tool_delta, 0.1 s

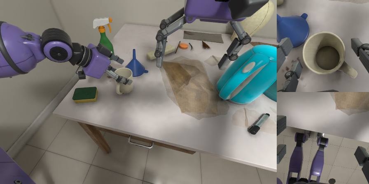R 125 179 243, 0 100 0, 97 0 -25, 128. L -65 344 392, 62 71 35, 49 0 -87, 106. Head 14 50. Camera 439, 0 77 64, 100 0 0

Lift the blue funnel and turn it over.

R500500500 L525500466500500500500 E500499
